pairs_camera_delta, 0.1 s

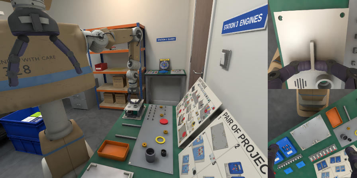R -223 -40 325, 6 94 34, 75 -27 60, 126, tips 0 -74 146, 0 74 147. L 5 119 950, 7 94 33, 96 4 -29, 1, tips 0 10 129, 0 -7 130. Base. Camera 1287, -7 -94 -34

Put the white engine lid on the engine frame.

R: position x=+0 y=+0 z=+0 rotation rx=-0.1 ry=+0.0 rz=+0.0 | L: position x=+0 y=+3 z=+1 rotation rx=+0.1 ry=-0.5 rz=+1.4 grip=-1 thumb thumb_x=+0 thumb_y=-10 thumb_z=-7 index index_x=+0 index_y=+18 index_z=-12 | base forward=+0 left=+0 turn_left=+0.0
